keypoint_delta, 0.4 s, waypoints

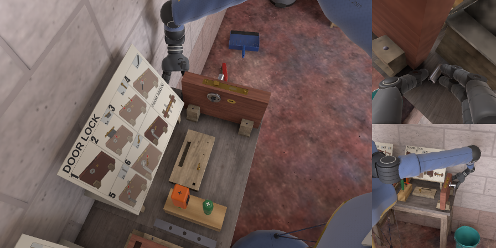R -82 940 608, -2 72 -69, -92 -28 -27, 25, tips 0 -24 176, 15 23 178, -15 23 178. Base. Camera 1769, -4 89 46, 100 5 0

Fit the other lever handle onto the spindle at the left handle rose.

R500502499495500499503502501t500503500i500497500m500496500
